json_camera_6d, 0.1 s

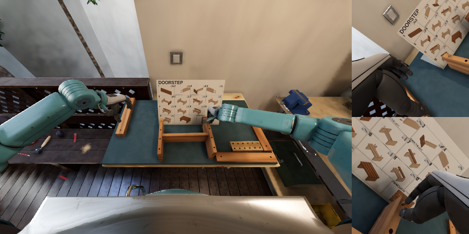R 195 15 690, 0 58 81, 0 -81 58, 5, tips 15 31 125, 16 58 124, 6 43 74. L -246 -18 563, 0 62 78, -32 74 -59, 72, tips 15 -3 124, 21 -90 126, 4 -90 125. Base. Head 0 52. Camera 705, 0 -62 -78
{"right": {"position": [0.195, 0.015, 0.690], "rotation": [-1.000, 0.000, -0.004, -0.002, -0.813, 0.582], "gripper": 0.005, "thumb": [0.015, 0.031, 0.125], "index": [0.016, 0.058, 0.124], "middle": [0.006, 0.043, 0.074]}, "left": {"position": [-0.246, -0.018, 0.563], "rotation": [0.949, 0.246, -0.198, -0.316, 0.743, -0.590], "gripper": 0.072, "thumb": [0.015, -0.003, 0.124], "index": [0.021, -0.090, 0.126], "middle": [0.004, -0.090, 0.125]}, "base": [0.000, 0.000, 0.000], "head": [-0.002, 0.899]}

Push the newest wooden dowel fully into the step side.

{"right": {"position": [0.194, 0.036, 0.702], "rotation": [-1.000, 0.005, -0.004, -0.006, -0.786, 0.619], "gripper": 0.009, "thumb": [0.015, 0.031, 0.125], "index": [0.014, 0.066, 0.127], "middle": [0.006, 0.043, 0.074]}, "left": {"position": [-0.246, -0.020, 0.564], "rotation": [0.949, 0.246, -0.199, -0.316, 0.742, -0.591], "gripper": 0.072, "thumb": [0.015, -0.003, 0.125], "index": [0.021, -0.090, 0.126], "middle": [0.004, -0.090, 0.126]}, "base": [0.000, 0.000, 0.001], "head": [0.000, 0.897]}
